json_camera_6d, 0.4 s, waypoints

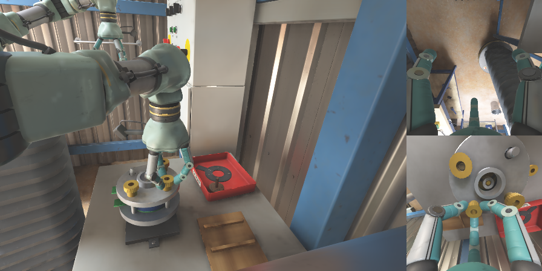R -83 98 487, -5 90 43, 45 -37 81, 25, tips 0 -21 146, 17 10 146, -18 11 146. L -378 -312 908, -5 90 43, 71 34 -62, 142, tips 0 82 147, 71 -41 147, -71 -41 147. Base. Camera 462, 5 -90 -43
{"right": {"position": [-0.083, 0.098, 0.487], "rotation": [-0.889, -0.241, 0.389, 0.455, -0.366, 0.812], "gripper": 0.025, "thumb": [0.000, -0.021, 0.146], "index": [0.017, 0.010, 0.146], "middle": [-0.018, 0.011, 0.146]}, "left": {"position": [-0.378, -0.312, 0.908], "rotation": [0.707, -0.273, 0.653, 0.705, 0.341, -0.621], "gripper": 0.142, "thumb": [0.000, 0.082, 0.147], "index": [0.071, -0.041, 0.147], "middle": [-0.071, -0.041, 0.147]}, "base": [0.000, 0.000, 0.000]}

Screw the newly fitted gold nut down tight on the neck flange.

{"right": {"position": [-0.083, 0.097, 0.487], "rotation": [-0.914, -0.221, 0.341, 0.403, -0.378, 0.834], "gripper": 0.026, "thumb": [0.000, -0.023, 0.146], "index": [0.018, 0.011, 0.146], "middle": [-0.019, 0.012, 0.146]}, "left": {"position": [-0.378, -0.312, 0.908], "rotation": [0.707, -0.272, 0.653, 0.705, 0.340, -0.622], "gripper": 0.142, "thumb": [0.000, 0.082, 0.147], "index": [0.071, -0.041, 0.147], "middle": [-0.071, -0.041, 0.147]}, "base": [0.000, 0.000, 0.000]}
